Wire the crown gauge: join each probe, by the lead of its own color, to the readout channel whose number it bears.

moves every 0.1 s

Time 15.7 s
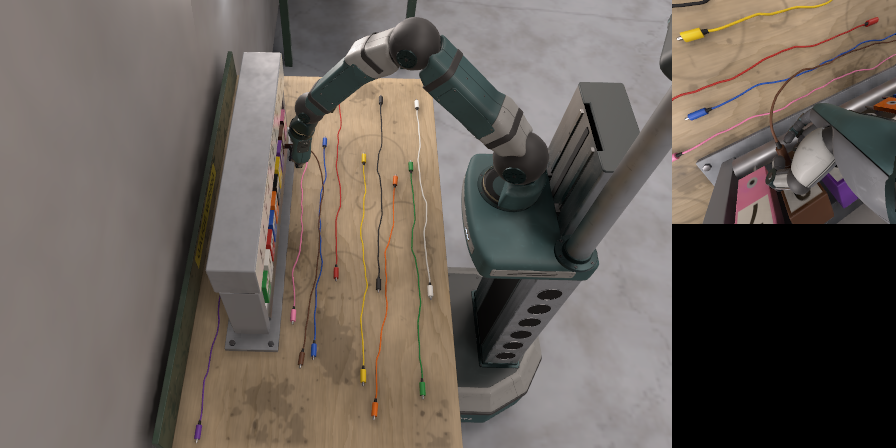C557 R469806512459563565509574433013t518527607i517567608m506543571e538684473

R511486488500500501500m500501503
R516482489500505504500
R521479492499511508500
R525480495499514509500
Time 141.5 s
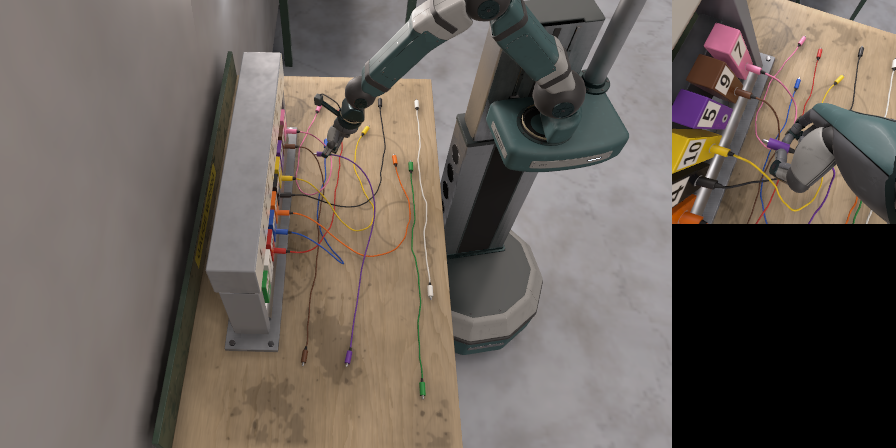C557 R492796493455571446516566574001t519536606i518559607m507545562e572674496

R500500500
Ri501496498
hold
R497505501
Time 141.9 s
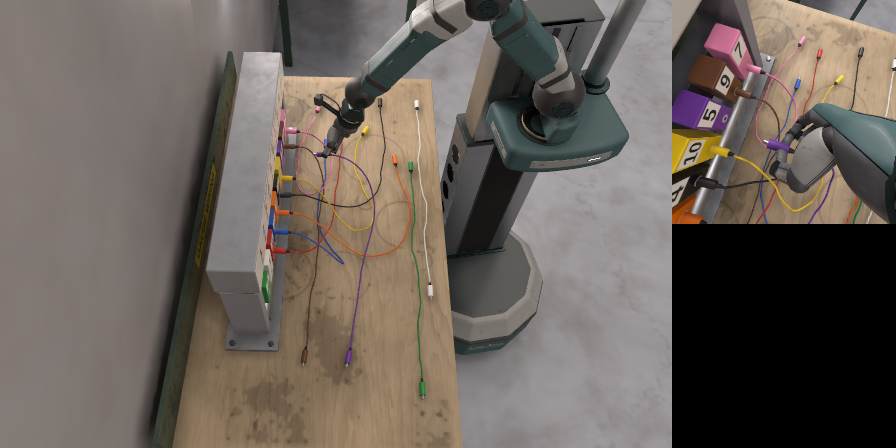C557 R492796493455571446515566574002t519535606i518560608m507545562e572674496

R492511503
R485519505
R480525506500500501500
R478523506
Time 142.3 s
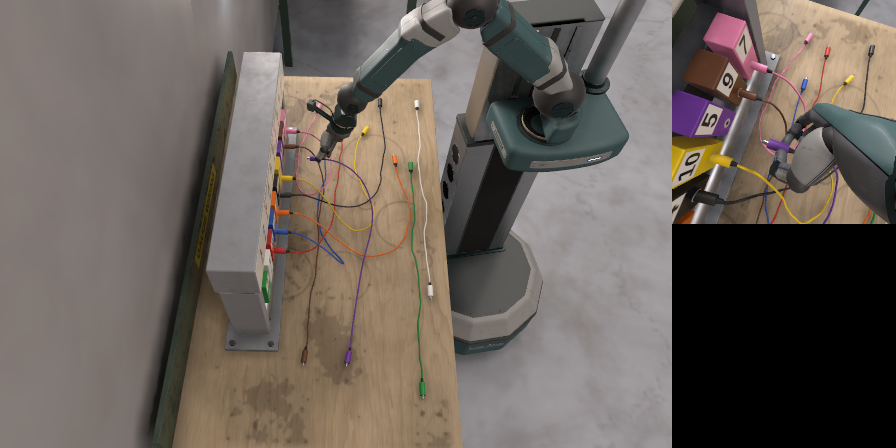C557 R486803494455571446515566574002t519535606i518560608m507545562e566681497

R480516505501500502500i501495497
R484508503t501507497i501494497
R489503502500499501500t500505498i500496498
R494501501
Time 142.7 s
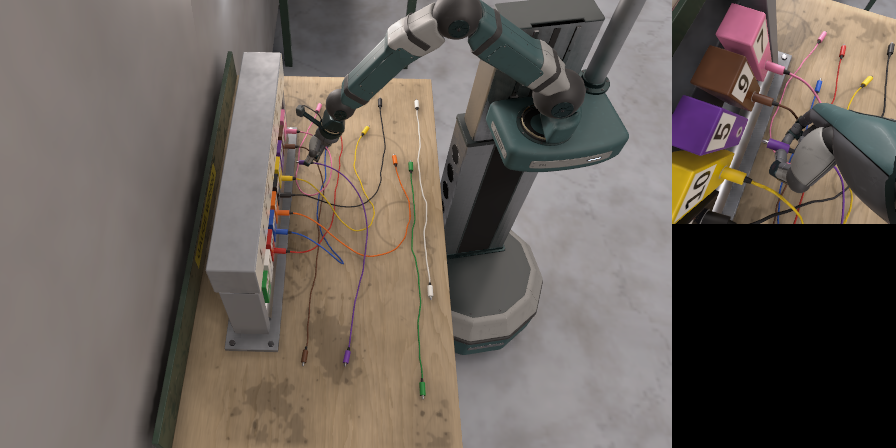C557 R479808496455571446514566574002t519536606i518559607m507545562e561687498

hold
Ri501495498
hold
R499500500
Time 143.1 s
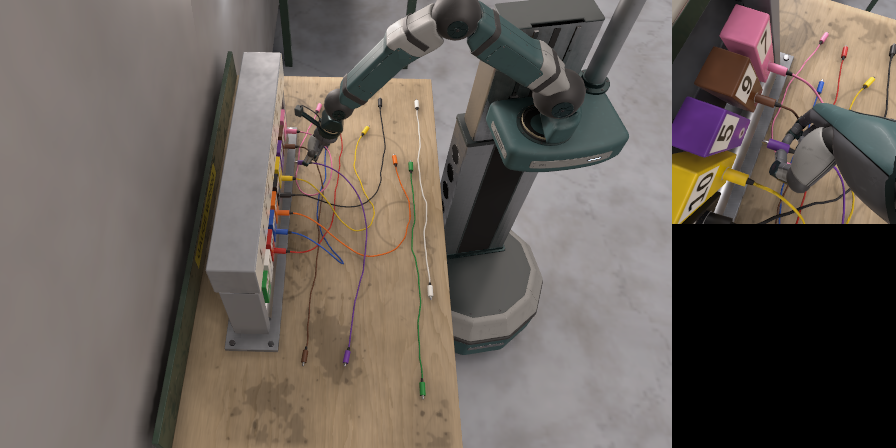C557 R478808496454571446513566574002t518535606i518560607m507545562e560687498

R495500500500501501500
R489500500499502502500
R486501500499503502500
R486501500
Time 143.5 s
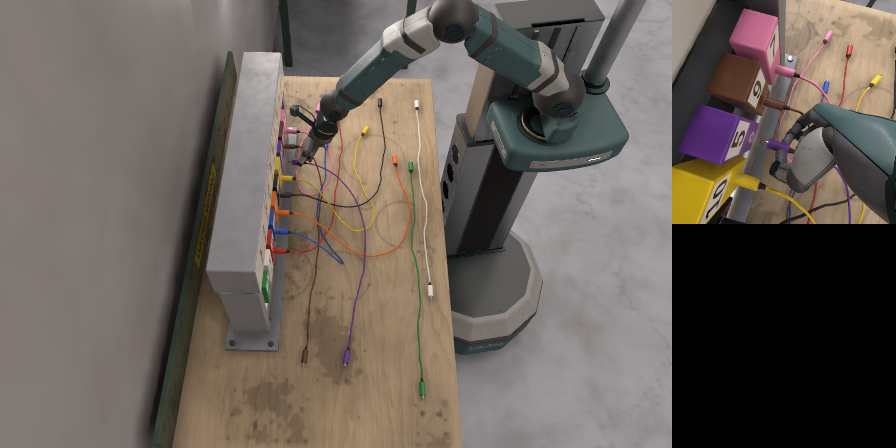C557 R474808496451569447514567573002t518535606i518560607m507545562e559689498

R489500500500501501500
R493500501
R495500501
R496500500t500506497
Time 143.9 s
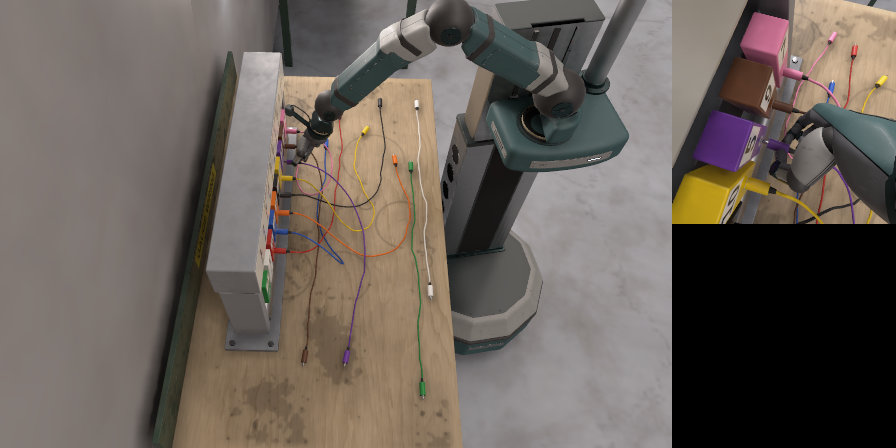C557 R471808496451569447514567573002t518535606i518560607m507545562e558691498

R496499500t500507497i501493497
R496499500t500508496i501492496
Rt501509495i502491496
R498500499t501510494i502490495
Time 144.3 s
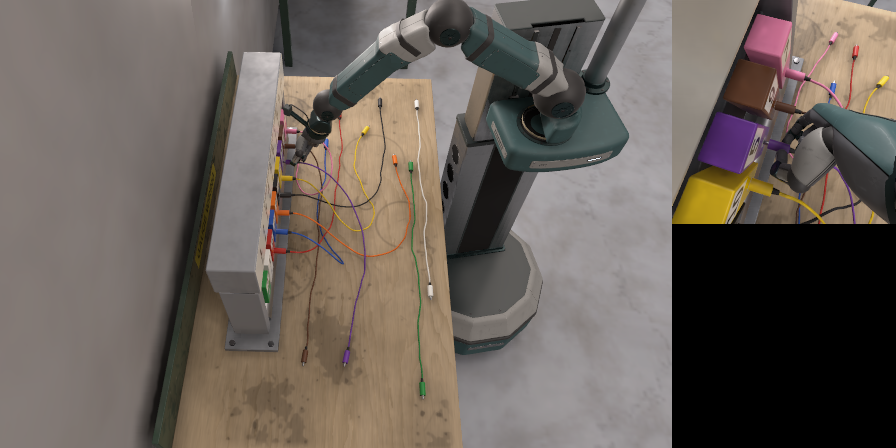C557 R470808496451569447514567573002t518536606i518559607m507545562e557692498

Rt501511494
hold
hold
R498500500499504502500
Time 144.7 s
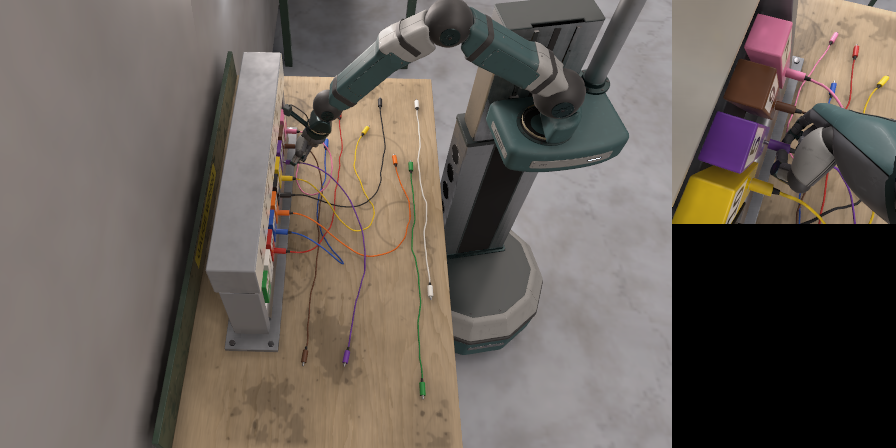C557 R470808496450569447515567573001t517536606i518559607m507545562e557692498

R498500500497508504500t502516490i503485491m500499501
R498499499497508505500t503521487i504481488
R498499499498506505500t504521486
R496498500499503504500
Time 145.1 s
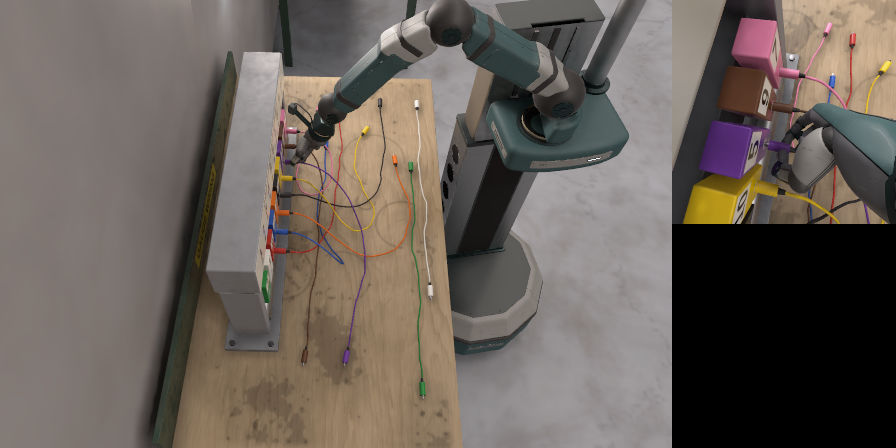C557 R469808496440563450517570569000t516536606i519559607m507544563e558691498

R494497500i504481488m500501499
R493497500
R492496500
R491496499
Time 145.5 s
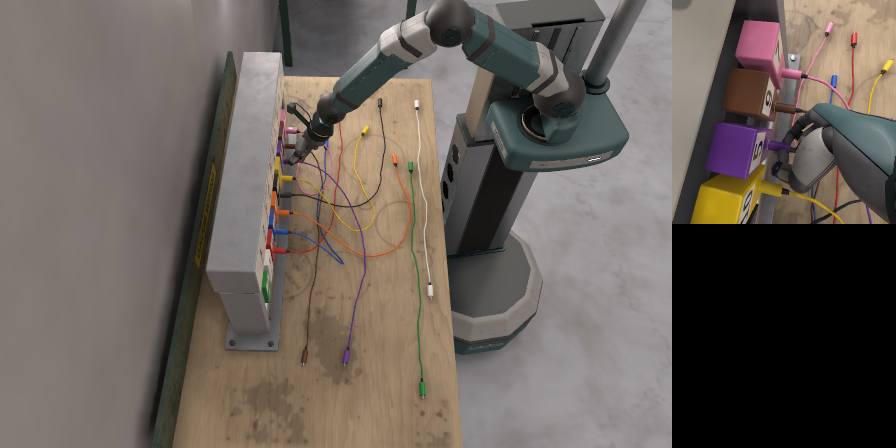C557 R467807496440563450517571569000t516537606i518559607m507545562e558691498

R492496499
R493497499
R493498500
R492498500
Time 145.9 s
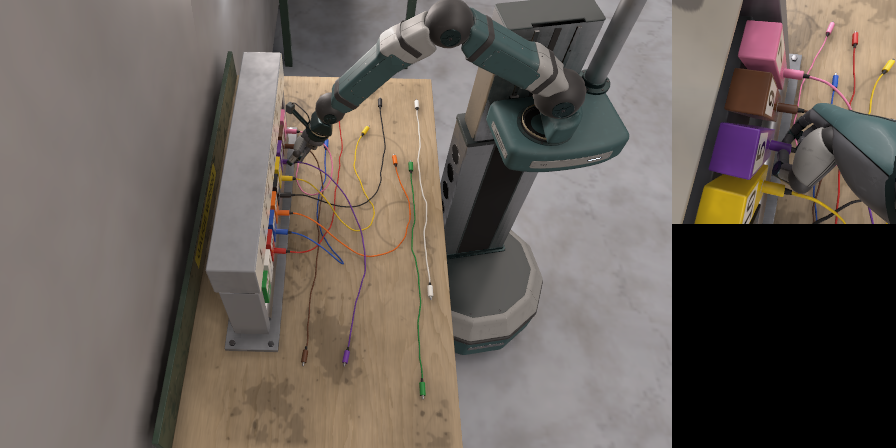C557 R467807496440563450517571568000t516537606i518559607m507545562e557692497

R492497501
hold
R492497500
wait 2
R497498500500500500500
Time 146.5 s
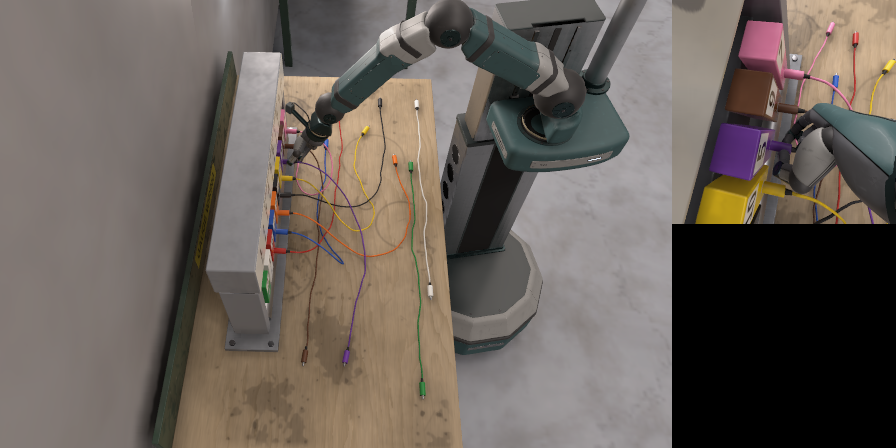C557 R467807496440563450517571568000t515537605i518559607m507545562e557692498

R502500500
R503500500
hold
hold
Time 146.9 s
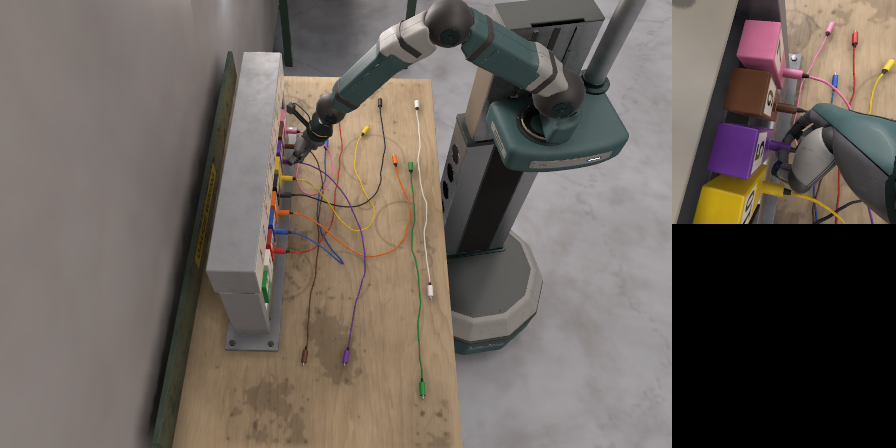C557 R467808496440563450517571569000t517537606i518559607m507545562e557691498

R501500500
Rt503515491i503486492m500499503
Rt501501498i500498498m500499506
Rt501492501i499507500m500498508
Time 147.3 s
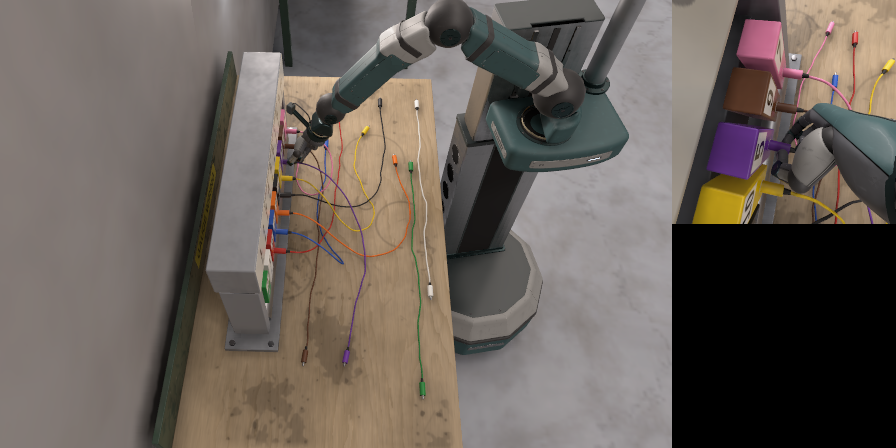C557 R467808496440563450517571569001t517536606i518559607m507544565e557691497

R501499501t501490501i499508501m500500506
R501498501t501490501i499508501m500500503
R503496503t500496500i499506501m500500505
R506493506500501500500m500500504
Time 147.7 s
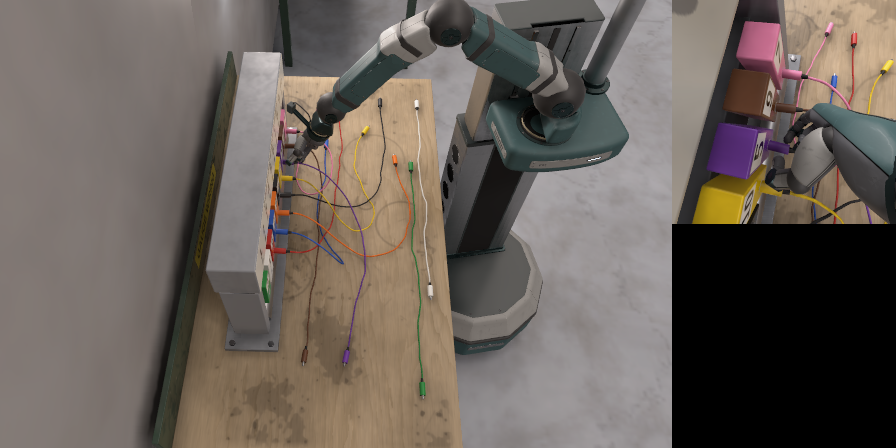C557 R468807496440563451517571569015t518526607i517568608m507544572e558691498

R510487510500501501500t500501500
R514483511501499502500i500501500
R519478506504493505500
R523476499507487508500i500499500
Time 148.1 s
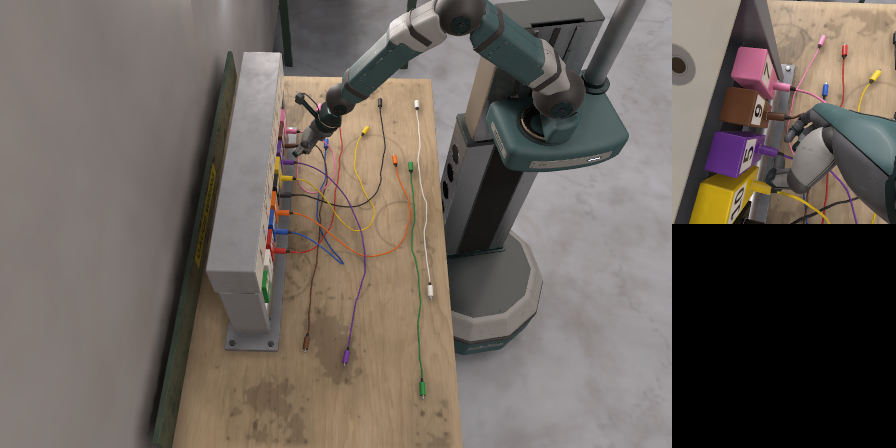C557 R473800499439562450512569571015t518527607i517569608m507544575e563683499

R528480494508485509500
R531488492508486508500i500498500
R529494493508488507500
R523497495506490506500i500499500
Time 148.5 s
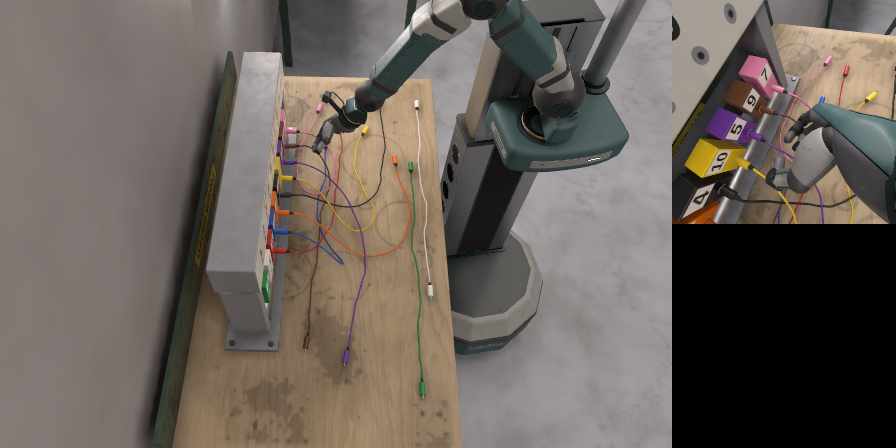C557 R486794497442561445489561579014t518527607i517567608m507544575e572674498

R513499496504494503500
hold
R500500499500500500500
hold
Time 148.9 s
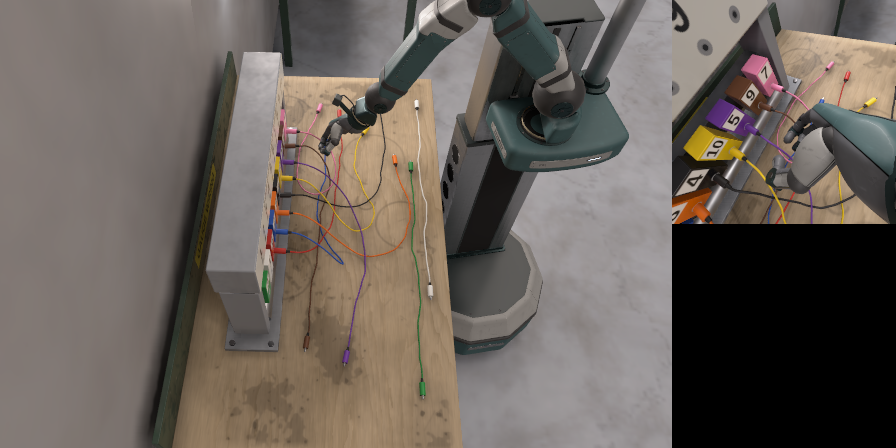C557 R489794496443561444483558580014t518527607i517567608m507544575e574673498

hold
hold
B506500498
B517500493
B530500488
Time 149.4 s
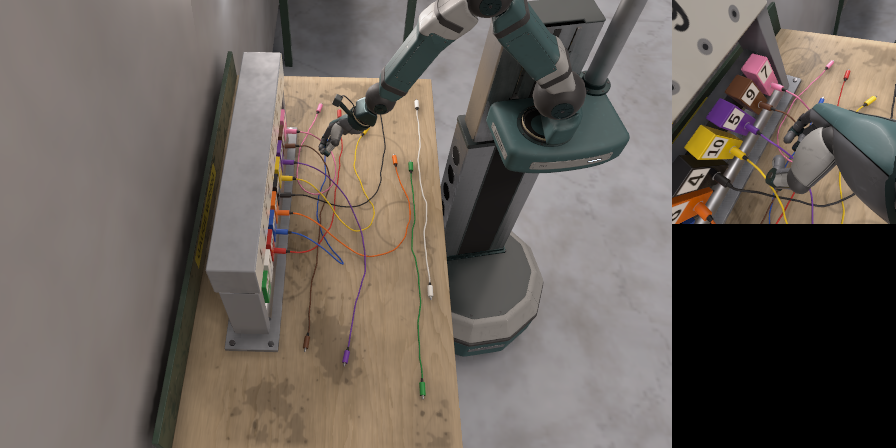C557 R489794495443560445484558580014t518527607i517567608m507544575e574673496

B541499484
B550499481
B557499479
R500500500 B562499477
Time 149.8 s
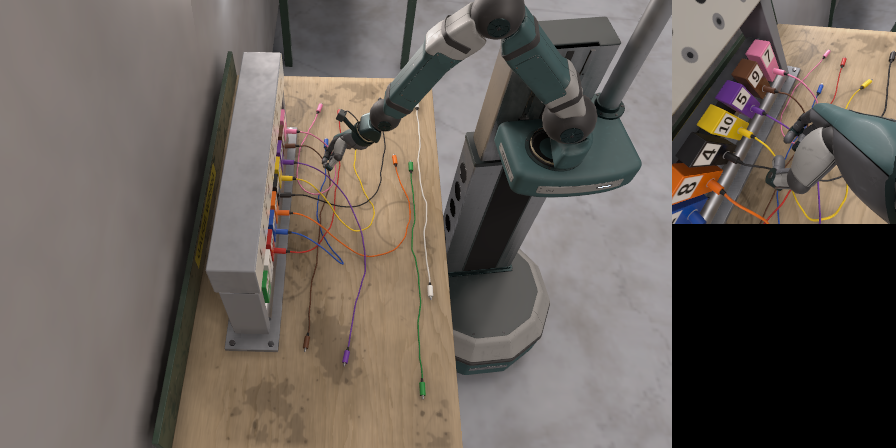C557 R491794482440561448488558581014t518527607i517567608m507544575e576673478

B565498474
B567498474
B566499476
B562499478
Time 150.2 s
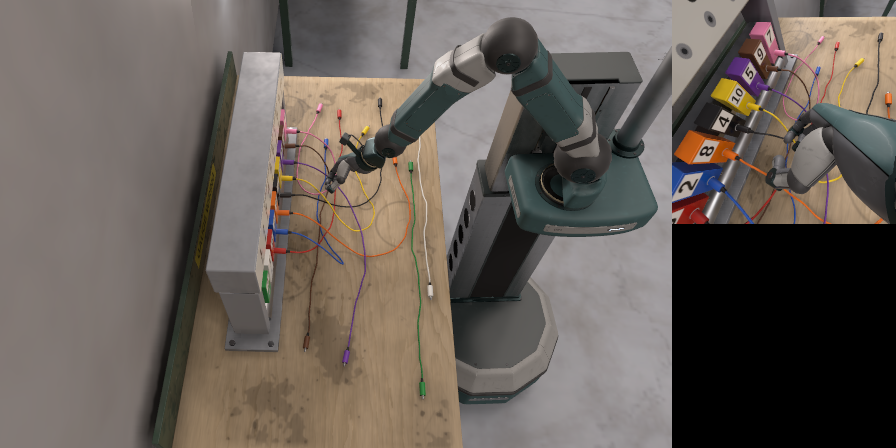C557 R493794464436561453494558581014t518527607i517567608m507544575e577673454

B555499478
B546499481
R500500500 B536499486
B525499490
